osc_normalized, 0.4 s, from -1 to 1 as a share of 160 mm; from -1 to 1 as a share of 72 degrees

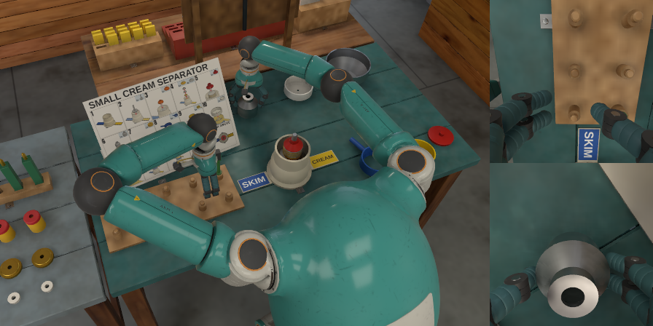R 678 -134 44, -1 0 -100, 63 78 0, 63, tips 0 -40 145, 12 41 146, -12 40 147. L 394 168 126, -1 0 -100, 98 -18 -1, 38, tips 0 28 145, 12 -27 147, -12 -27 147. Base. Camera -264 448 1174, 51 -31 -80, -50 -87 2

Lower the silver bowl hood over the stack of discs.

[-0.294, 0.009, 0.406, 0.000, 0.000, 0.000, 0.23, 0.000, 0.000, 0.000, 0.000, 0.000, 0.000, 0.000, 0.000, 0.000, 0.000, 0.000, 0.000, 0.000, 0.000, 0.000, 0.39, 0.000, 0.000, 0.000, 0.000, 0.000, 0.000, 0.000, 0.000, 0.000, 0.000, 0.000, 0.000]
